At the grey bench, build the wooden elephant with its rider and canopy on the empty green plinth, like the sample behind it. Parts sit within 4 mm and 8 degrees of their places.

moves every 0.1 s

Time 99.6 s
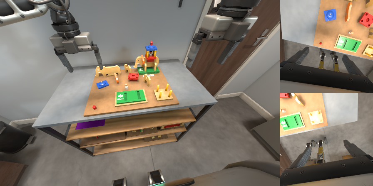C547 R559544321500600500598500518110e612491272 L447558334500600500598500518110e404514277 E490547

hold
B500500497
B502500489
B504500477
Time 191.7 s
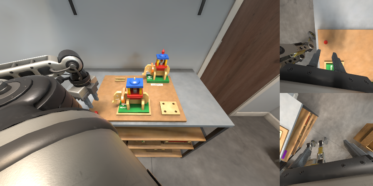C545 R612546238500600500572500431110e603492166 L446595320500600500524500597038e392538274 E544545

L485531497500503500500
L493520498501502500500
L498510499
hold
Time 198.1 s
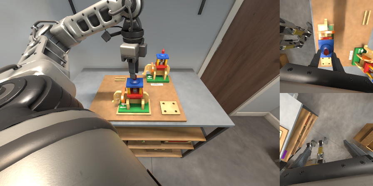C545 R612545238500600500572500431110e603492166 L498557331500600500526500597034e430527333 E544545

L486475524500500500540
L477484539500500500540
L472493546500500500537
L472500546
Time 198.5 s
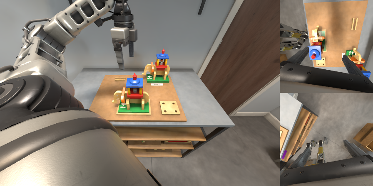C545 R612545238500600500572500431110e603492166 L490551345500600500526500597110e426528331 E544545

L473504544
L477505538
L482504530
L489503519
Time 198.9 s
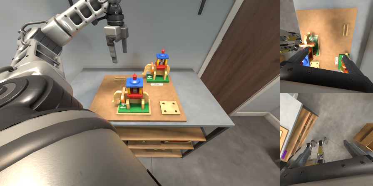C545 R612545238500600500572500431110e603492166 L480552361500600499526501597110e424529329 E544545

L495502508
hold
L500500500
hold
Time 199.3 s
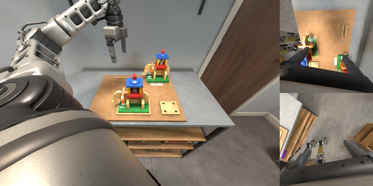C545 R612545238500600500572500431110e603492166 L478553363500600500526500597110e423529329 E544545

hold
hold
hold
hold
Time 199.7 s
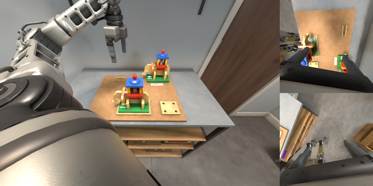C545 R612545238500600500572500431110e603492166 L478553363500600500526500597110e423529329 E544545

done
